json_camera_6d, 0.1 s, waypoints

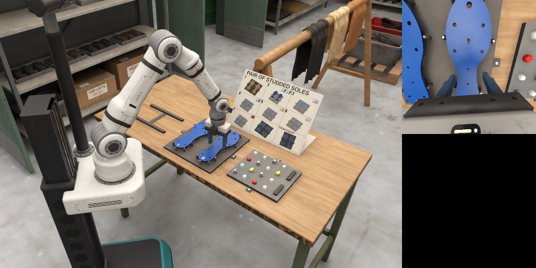R 76 45 1585, 0 80 60, 84 32 -44, 64. Base. Camera 1022, 0 -80 -59
{"arm": {"position": [0.076, 0.045, 1.585], "rotation": [0.550, -0.499, 0.669, 0.835, 0.324, -0.444], "gripper": 0.064}, "base": [0.000, 0.000, 0.000]}

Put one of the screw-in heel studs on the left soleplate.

{"arm": {"position": [0.104, 0.062, 1.528], "rotation": [0.242, -0.581, 0.777, 0.970, 0.141, -0.197], "gripper": 0.028}, "base": [0.000, 0.000, 0.000]}
